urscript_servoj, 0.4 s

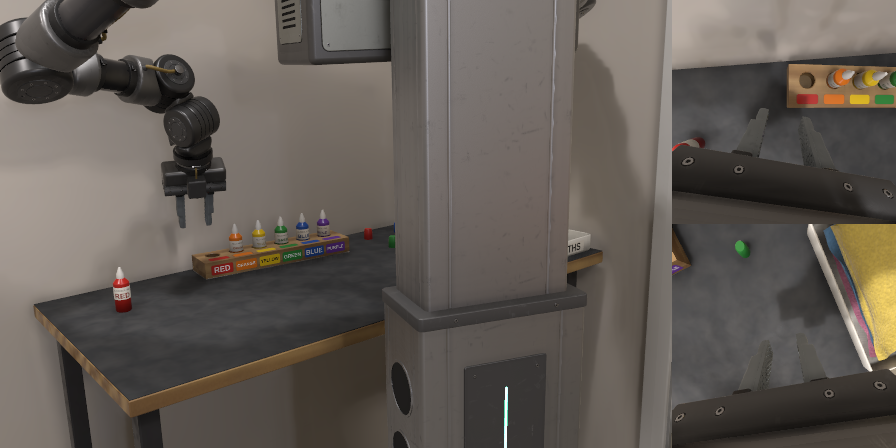R joints 78 33 -115 111 -59 -32 160, 454 -221 128, 21 1 -98, 7 -100 0, 30. L joints 55 44 -81 108 -64 -48 140, 502 273 132, 41 1 -91, 2 -100 0, 38. Torso joints 872. Base. Camera -845 392 425, 93 -27 -23, -29 -96 -4
servoj([1.3542, 0.5673, -2.0081, 1.9374, -1.0313, -0.5607, 2.7909]) # right
rq_move(185) # right
servoj([0.9591, 0.7718, -1.4220, 1.8891, -1.1163, -0.8462, 2.4392]) # left
rq_move(167) # left
set_torso([0.872])
set_base([0.000, 0.000, 0.0000])

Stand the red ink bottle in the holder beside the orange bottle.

servoj([1.3557, 0.5677, -2.0078, 1.9383, -1.0325, -0.5596, 2.7918]) # right
servoj([0.9122, 0.9388, -1.4339, 2.0015, -1.0032, -0.8330, 2.3309]) # left
set_base([0.000, 0.000, 0.0005])
